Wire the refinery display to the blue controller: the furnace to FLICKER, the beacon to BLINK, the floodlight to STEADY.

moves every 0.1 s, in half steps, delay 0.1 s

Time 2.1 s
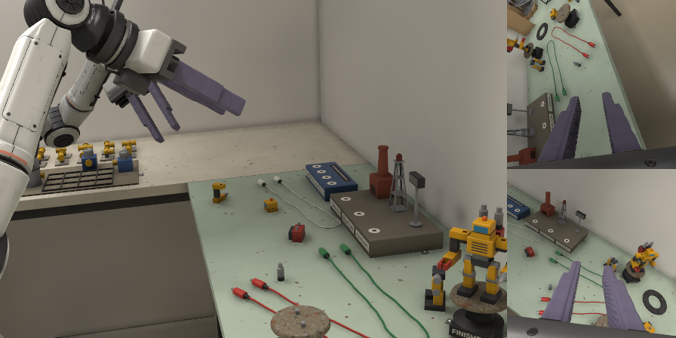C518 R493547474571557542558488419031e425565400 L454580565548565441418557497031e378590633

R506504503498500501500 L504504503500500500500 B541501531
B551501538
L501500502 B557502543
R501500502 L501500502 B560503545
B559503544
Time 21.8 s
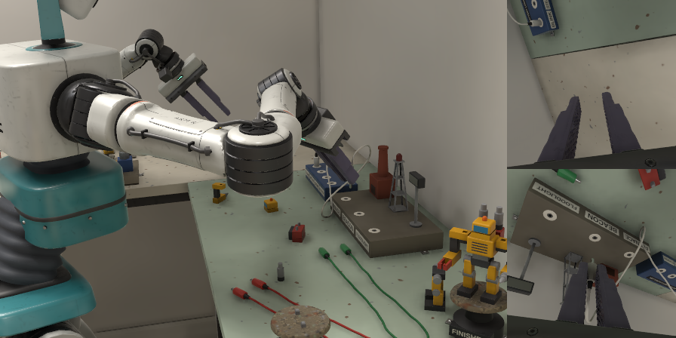C518 R545608553554573541440498580012e500562451 L475598663561577517422563495031e371584667

R516548516507510492500
R507534510
R503520505502502499500
hold
hold
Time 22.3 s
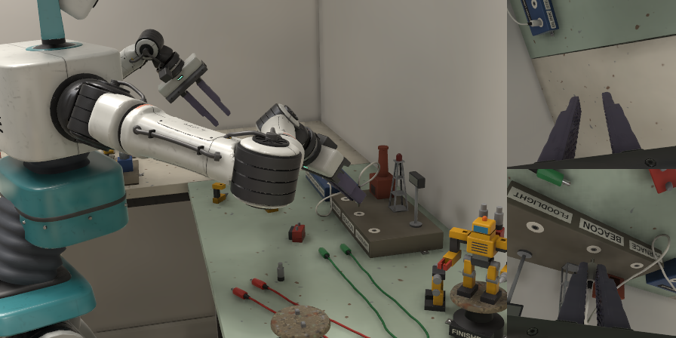C518 R547616556559569541444498583012e501566453 L475598663561577517422563495031e371584667

hold
hold
R500504500
R501512502497498499500
R503514501
R502512499
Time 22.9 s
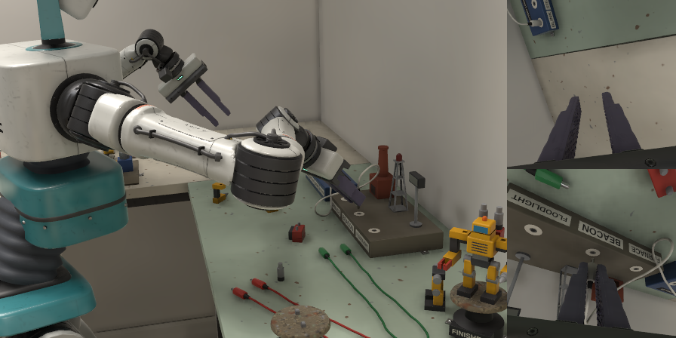C518 R547618556559570541443499582012e501566454 L475598663561577517422563495031e371584667

R499512498
R499514498
R500516500
R497518499497500504500
R497522499
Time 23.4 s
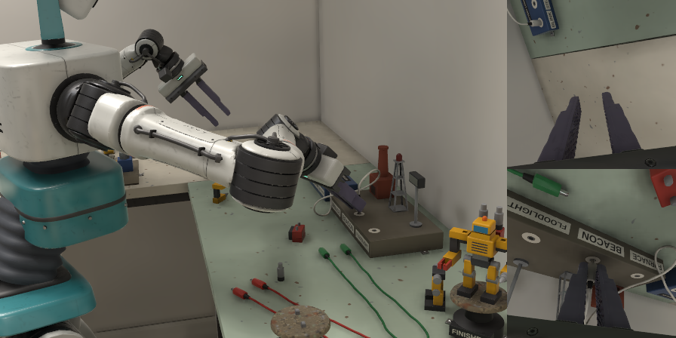C518 R547621556559570541443499582012e501567454 L475598663561577517422563495031e371584667

R496528497496500505500
R495534496495500507500
R494540497494500510500
R493536495
R494534497
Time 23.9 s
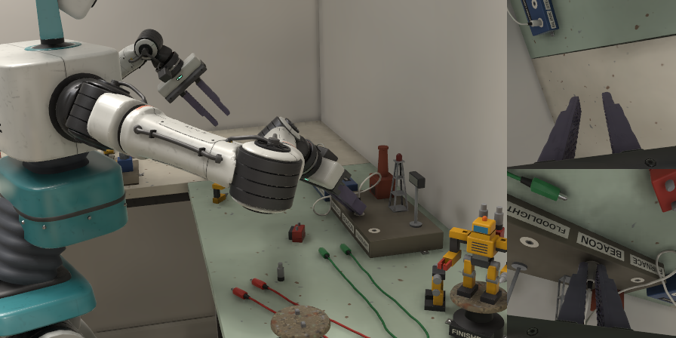C518 R547623556559570541443500582012e501568454 L475598663561577517422563495031e371584667

R495522496497500506500
R497508499499500503500
R499502498501500502500
R500496500500500500500
hold
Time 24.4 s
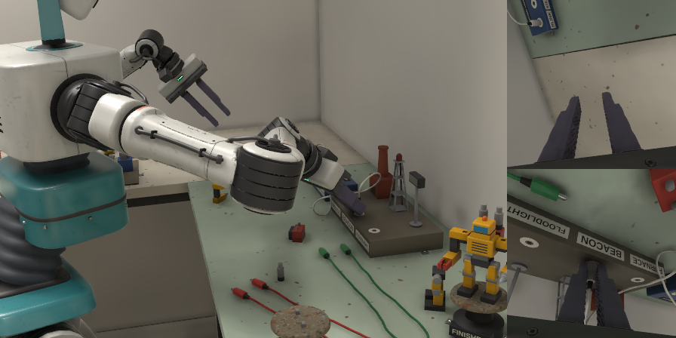C518 R547623556559570541443499582012e501568454 L475598663561577517422563495031e371584667

hold
R500496500502500499519
hold
hold
hold
hold
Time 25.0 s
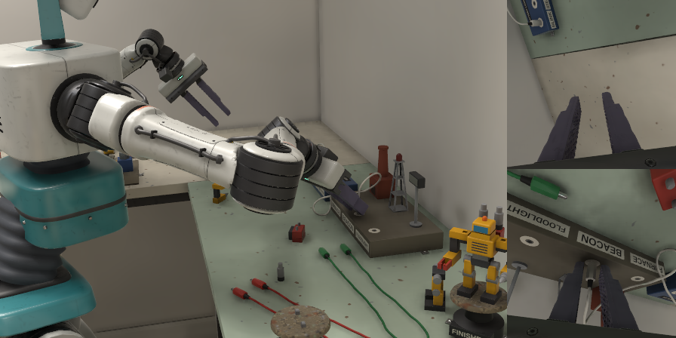C518 R548622556559569541443499582030e501568454 L475598663561577517422563495031e371584667

hold
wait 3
R491488496
R483474493
R469468505499504503500
R461472524498510505500
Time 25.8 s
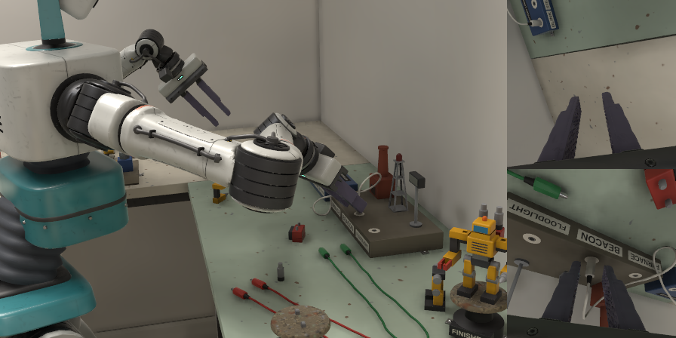C518 R545619555559570541444499583031e501566454 L475598663561577517422563495031e371584667

R458484541496520509500
R460498549493526513500
R462502552493528513500e543526618
R464504551493530513500
R466510555494528510500
